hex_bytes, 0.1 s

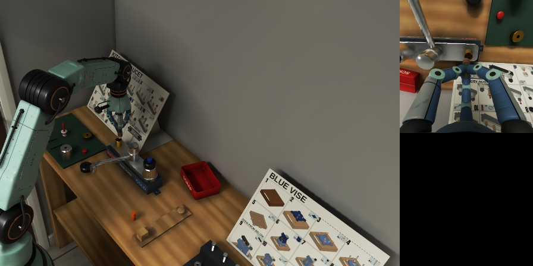R -211 960 1175, 0 100 0, -25 0 97, 4, tips 0 -9 146, 8 4 146, -10 5 146. Base. Camera 1125, 7 63 77, 99 -11 0

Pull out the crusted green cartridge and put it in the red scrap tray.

7507937A78008007E9FFF800800800800800800800800800800800800
